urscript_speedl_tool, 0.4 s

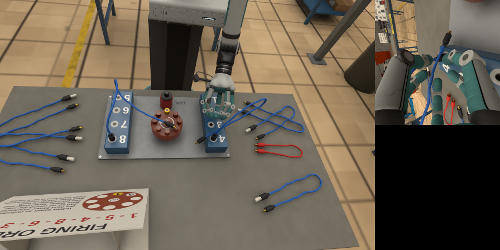R 176 603 439, -11 56 -82, 77 57 28, 38, tips 0 -27 146, 26 -9 146, 16 22 146, -16 22 146, -25 -8 146. Base. Camera 1537, 10 84 54, 99 -12 0

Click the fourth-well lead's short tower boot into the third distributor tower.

speedl(in_tool([-0.007, 0.011, 0.006, 0.10, -0.05, -0.21]), a=5)
rq_move(194)
set_thumb([0.000, 0.000, 0.000])
set_index([0.000, 0.000, 0.000])
set_middle([0.000, 0.000, 0.000])
set_ring([0.000, 0.000, 0.000])
set_little([0.000, 0.000, 0.000])
set_base([0.000, 0.000, 0.000])
